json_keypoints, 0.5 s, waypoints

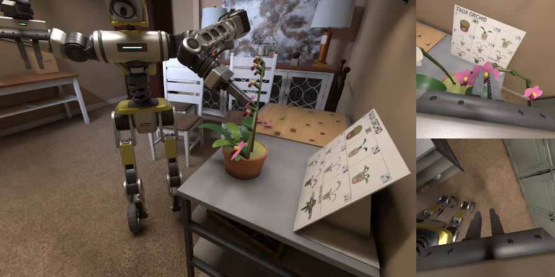R 304 -279 1165, 14 0 -99, 49 -87 7, 19. L 549 316 1081, 43 69 -59, 84 -54 -2, 10. Base. Camera 1055 63 1244, -85 24 -46, 27 96 0
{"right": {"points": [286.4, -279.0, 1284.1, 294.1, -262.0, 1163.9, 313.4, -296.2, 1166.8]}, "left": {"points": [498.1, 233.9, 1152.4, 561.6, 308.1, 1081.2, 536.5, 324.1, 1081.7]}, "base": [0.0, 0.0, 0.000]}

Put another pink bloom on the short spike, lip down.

{"left": {"points": [497.9, 233.5, 1152.5, 568.2, 303.5, 1081.2, 529.6, 328.0, 1081.9]}, "base": [-0.2, 0.0, 0.000]}
